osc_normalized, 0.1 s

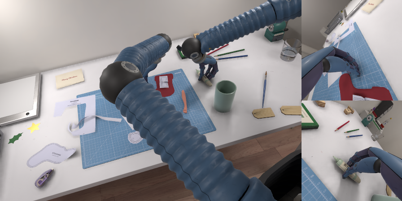R 760 -149 16, 0 5 -100, -6 -100 -5, 24, tips 15 22 144, 23 62 142, 6 61 142, -11 58 138. L 878 117 21, 0 0 -100, -2 -100 0, 12, tips 14 -28 145, 23 -54 142, 5 -56 143, -10 -49 138. Camera 102 472 850, 60 -29 -74, -52 -85 -9

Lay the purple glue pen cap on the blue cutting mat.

[0.000, 0.000, 0.000, 0.000, 0.000, 0.000, 0.85, 0.002, -0.010, 0.000, 0.004, 0.009, 0.002, 0.000, 0.006, 0.003, 0.000, 0.000, 0.000, 0.000, 0.000, 0.000, 0.000, 0.000, 0.000, 1.00, 0.000, 0.022, 0.003, 0.004, -0.013, 0.004, 0.000, -0.010, 0.006, 0.000, 0.000, 0.000]
